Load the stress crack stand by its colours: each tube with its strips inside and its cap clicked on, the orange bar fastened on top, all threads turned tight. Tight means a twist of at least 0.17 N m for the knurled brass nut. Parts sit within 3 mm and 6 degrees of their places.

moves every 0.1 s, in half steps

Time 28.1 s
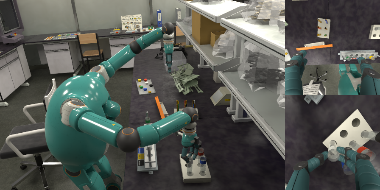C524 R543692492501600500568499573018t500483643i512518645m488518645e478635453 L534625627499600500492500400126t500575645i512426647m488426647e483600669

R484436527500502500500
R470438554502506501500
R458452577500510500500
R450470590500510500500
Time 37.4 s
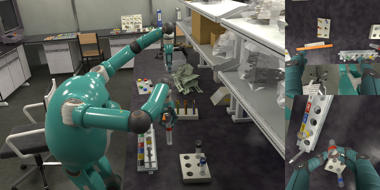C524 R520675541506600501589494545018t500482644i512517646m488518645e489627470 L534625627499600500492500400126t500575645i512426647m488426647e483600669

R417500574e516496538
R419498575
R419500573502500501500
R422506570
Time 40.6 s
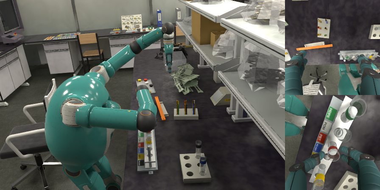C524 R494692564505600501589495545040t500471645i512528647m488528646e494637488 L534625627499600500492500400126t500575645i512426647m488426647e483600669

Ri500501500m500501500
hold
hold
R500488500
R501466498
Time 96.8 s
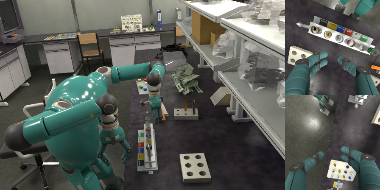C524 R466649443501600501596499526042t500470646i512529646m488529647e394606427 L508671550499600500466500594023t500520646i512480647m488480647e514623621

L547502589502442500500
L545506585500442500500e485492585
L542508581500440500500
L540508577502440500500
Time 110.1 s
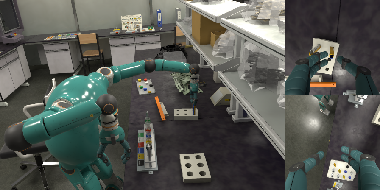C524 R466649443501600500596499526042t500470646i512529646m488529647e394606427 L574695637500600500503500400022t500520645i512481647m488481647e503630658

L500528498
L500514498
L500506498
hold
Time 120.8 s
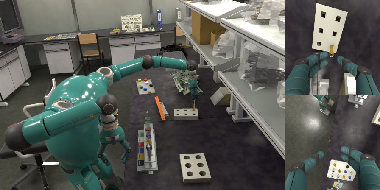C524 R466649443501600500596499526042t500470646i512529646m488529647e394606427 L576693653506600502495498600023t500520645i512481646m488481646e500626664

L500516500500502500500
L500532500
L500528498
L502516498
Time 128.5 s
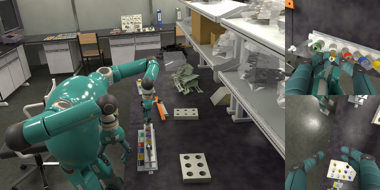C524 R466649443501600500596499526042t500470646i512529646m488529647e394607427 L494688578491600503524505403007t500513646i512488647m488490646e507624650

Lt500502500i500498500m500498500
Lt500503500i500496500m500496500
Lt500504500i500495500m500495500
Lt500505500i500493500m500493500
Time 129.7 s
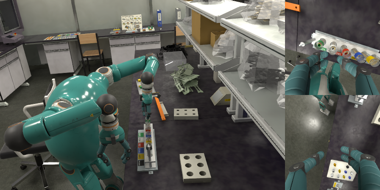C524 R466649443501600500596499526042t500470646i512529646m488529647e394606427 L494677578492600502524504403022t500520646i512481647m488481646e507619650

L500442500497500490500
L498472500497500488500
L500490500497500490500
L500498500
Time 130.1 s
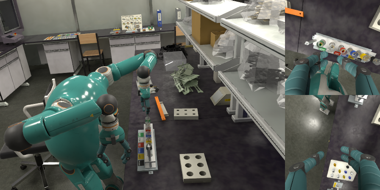C524 R466649443501600500596499526042t500470646i512529646m488529647e394606427 L494671578499600500524500403022t500520646i512481647m488481646e505613651

hold
hold
L500500500 B497502500
B490508500
B480516500
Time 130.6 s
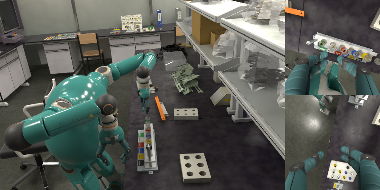C524 R464649445501600501597499526042t500470646i512529646m488529647e392606429 L492672580499600501524501403022t500520646i512481647m488481646e504613653

B470523500
B463528500
B459530501
B460529501
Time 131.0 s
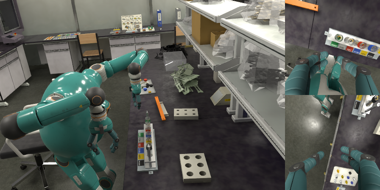C524 R451649463501600500596499526042t500470646i512529646m488529647e381606444 L479671597499600500525500403022t500520646i512481647m488481646e492613668

B465526500
B473521500
B482514500
B492506500
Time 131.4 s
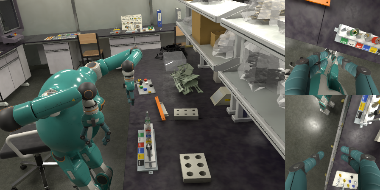C524 R443648474501600500596499526042t500470646i512529646m488529647e371606457 L471671609499600500525500403022t500520646i512481647m488481646e483613681

B498503500
B498506500
B494512500
B491517500
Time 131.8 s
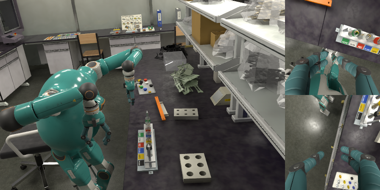C524 R443649477501600501596499526042t500470646i512529646m488529647e371606460 L471672612499600500525501403022t500520646i512481647m488481646e482613684

B488522500
B486527500
B484530500
B483532499
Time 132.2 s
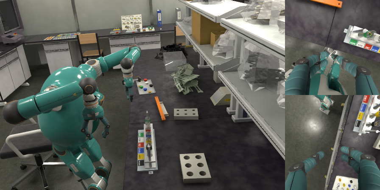C524 R440649490501600501596499526042t500470646i512529646m488529647e368606472 L468672625499600500525501403022t500520646i512481647m488481646e479613697

B482534499
B482536500
B482536500
B482535500
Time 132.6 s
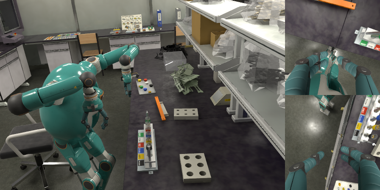C524 R436649508501600500597499526042t500470646i512529646m488529647e365606490 L465671643499600500524500403022t500520646i512481647m488481646e476613714

B482534500
B483532500
B485529500
B487525500
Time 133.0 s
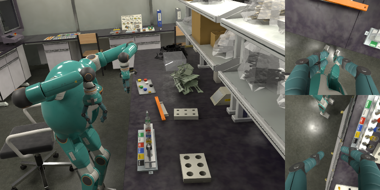C524 R433649524501600500596499526042t500470646i512529646m488529647e362606506 L461671658499600500524500403022t500520646i512481647m488481646e473613730

B489521500
B491517500
B494512500
B497507500
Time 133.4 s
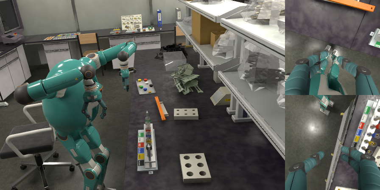C524 R432649531501600500596499526042t500470646i512529646m488529647e360606514 L460671666499600500524500403022t500520646i512481647m488481646e471613739

hold
hold
hold
hold
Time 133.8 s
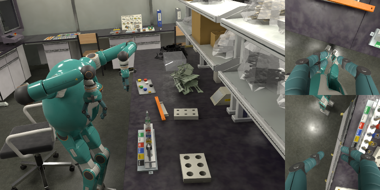C524 R432649531501600500596499526042t500470646i512529646m488529647e360606515 L460671665499600500524500403022t500520646i512481647m488481646e471613739

hold
hold
hold
L502506526500490500500t500502500i500498500m500498500
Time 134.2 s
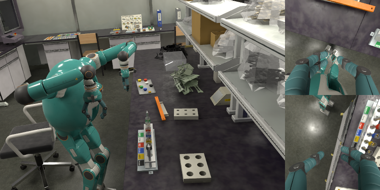C524 R432649531501600500596499526042t500470646i512529646m488529647e360606515 L460672666499600500525500403022t500520646i512481647m488481646e471613739

L506512556500480500500t500511500i500489500m500489500
L508518582500470500500
L510524598500462500500
L510526606500454500500m500496500
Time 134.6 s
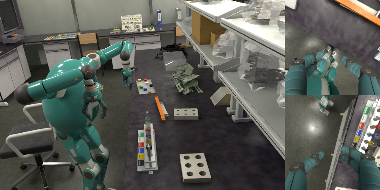C524 R432649531501600500596499526042t500470646i512529646m488529647e360606515 L462676685499600500549500413043t500531646i512471647m488471646e460613756

L510524608500452500500
L510524608500448500500
L510524608502446500500
L510524608502444500500
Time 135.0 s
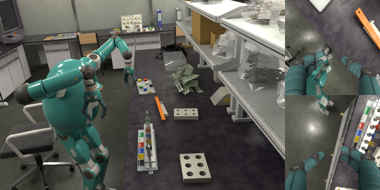C524 R432649531501600501596499526042t500470646i512529646m488529647e360606515 L464681709499600500579501439044t500531646i512470647m488470646e438609774

L510524608500442500500
L510524606500440500500
L510524604502438500500
L512524603502436500500e440482509
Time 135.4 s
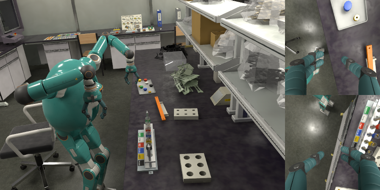C524 R432649531501600500596499526042t500470646i512529646m488529647e360606515 L466687732499600500598501482044t500531646i512470647m488470646e418601779

L512524601500436500500e450488506
L512522599500438500500
L510522598500438500500
L510522598502438500500
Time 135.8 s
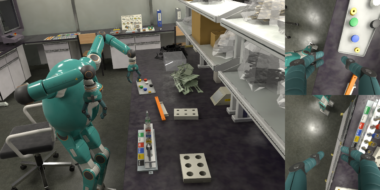C524 R432649531501600500596499526042t500470646i512529646m488529647e360606515 L468692754499600499595501530044t500531646i512470647m488470646e409598780

L510524600502438500500
L512526603500438500500
L512524605500438500500
L510526606502438500500e510512503
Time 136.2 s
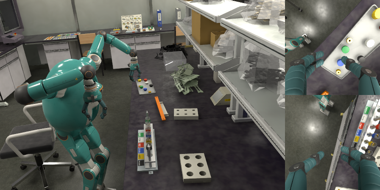C524 R432649531501600500596499526042t500470646i512529646m488529647e360606515 L471697777499600499570501571044t500531646i512470647m488470646e409598780

L510526606502440500500e516518505
L512526605502444500500
L512526605502446500500
L510528606500448500500
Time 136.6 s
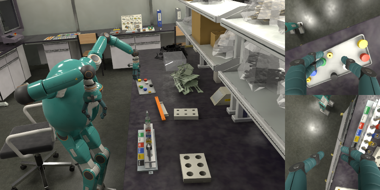C524 R432649531501600500596499526042t500470646i512529646m488529647e360606515 L473703801499600500534501594044t500531646i512470647m488470646e415602780

L510528606500452500500
L510530606502454500500
L510532602502458500500
L508530582502466500500
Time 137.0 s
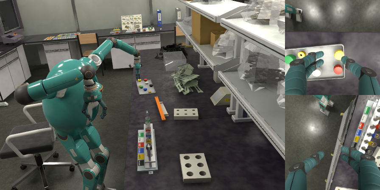C524 R432649531501600500596499526042t500470646i512529646m488529647e360606515 L475710823498600499501501600044t500531646i512470647m488470646e427612780

L508524556502476498500
L504514530502486498500
L501504510
L500500502502500500500
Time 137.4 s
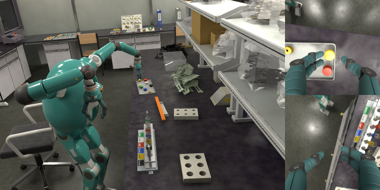C524 R432649531501600500596499526042t500470646i512529646m488529647e360606515 L476712829499600500492500600044t500531646i512470647m488470646e432620779

hold
L500500498
L501502492
L503508488
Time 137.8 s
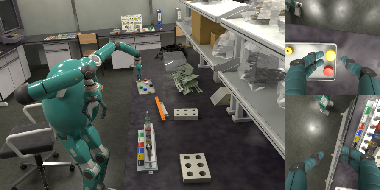C524 R432649531501600500596499526042t500470646i512529646m488529647e360606515 L476713828499600500492500600044t500531646i512470647m488470646e432619779

L501520492
L500528496
L500524500
L500514500
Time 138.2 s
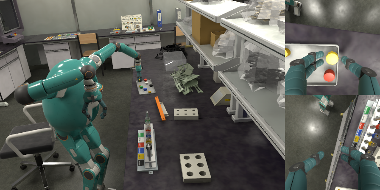C524 R432649531501600500596499526042t500470646i512529646m488529647e360606515 L476718827499600500492500600044t500531646i512470647m488470646e433621779

L500506500
hold
hold
Lt500495500i500505500m500504500
Lt500488500i500512500m500512500
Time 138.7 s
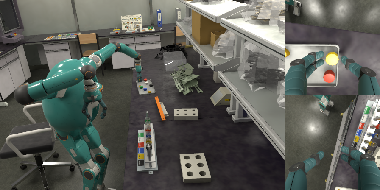C524 R432649531501600500596499526042t500470646i512529646m488529647e360606515 L476718827499600500492500600040t500529646i512472647m488472646e434622779

Lt500488500i500512500
Lt500498500i500501500m500501500
Lt500495498i500504498m500502499
Lt500490496i500507497m500506498
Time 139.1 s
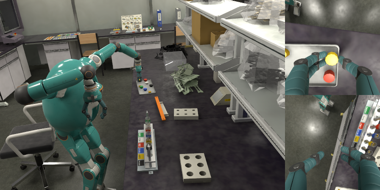C524 R432649531501600500596499526042t500470646i512529646m488529647e360606515 L476718827499600500492500600026t500522645i512478646m488478646e434622779

L500496500t500486495i500511497m500510497
L500478500t500488496
L500454500
L500426500i500510497
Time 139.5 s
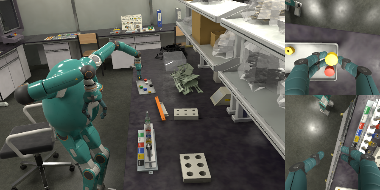C524 R432649531501600500596499526042t500470646i512529646m488529647e360606515 L476711827499600500492500600024t500520645i512479646m488479646e432618779

L500408500
L500400500
L500400500
L500400500
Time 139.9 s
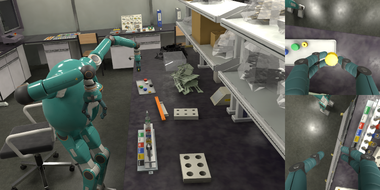C524 R432649531501600500596499526042t500470646i512529646m488529647e360606515 L476689826500600500493500600024t500520645i512479646m488479646e424609780

L500404500
L498422500
L498444500
L500470500
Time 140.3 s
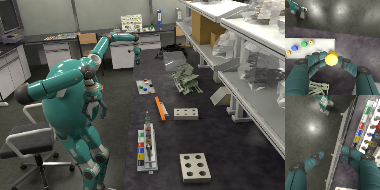C524 R432649531501600500596499526042t500470646i512529646m488529647e360606515 L476674827499600500492500600024t500520645i512479646m488479646e420604780

hold
hold
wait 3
L502502500
hold
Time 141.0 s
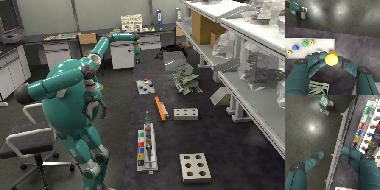C524 R432649531501600500596499526042t500470646i512529646m488529647e360606515 L476674826499600500493500600024t500520645i512479646m488479646e420604780

hold
hold
B500499500
B502495500
B504490500
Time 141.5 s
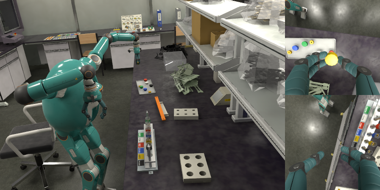C524 R432648530501600500596499526042t500470646i512529646m488529647e360606514 L477674825499600500493500600024t500520645i512479646m488479646e420604779

B506485500
B507481500
B509476500
B510473499
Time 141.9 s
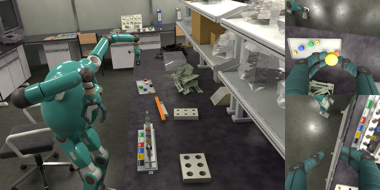C524 R433649520501600500596499526042t500470646i512529646m488529647e361606505 L477674815499600500493500600024t500520645i512479646m488479646e421604770

B511470499
B512467500
B513465500
B514464500
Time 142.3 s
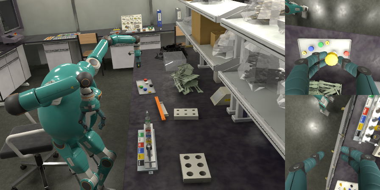C524 R434649504501600500597499526042t500470646i512529646m488529647e361606490 L479674799499600500493500600024t500520645i512479646m488479646e422604755

B514464499
B513464499
B512466500
B512467500
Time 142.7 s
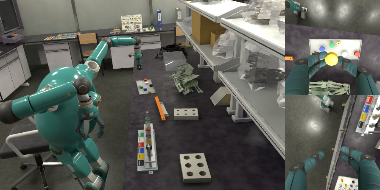C524 R435649487501600500597499526042t500470646i512529646m488529647e362606473 L480674782499600500493500600024t500520645i512479646m488479646e423604738

B512470500
B510473500
B509477500
B507480499
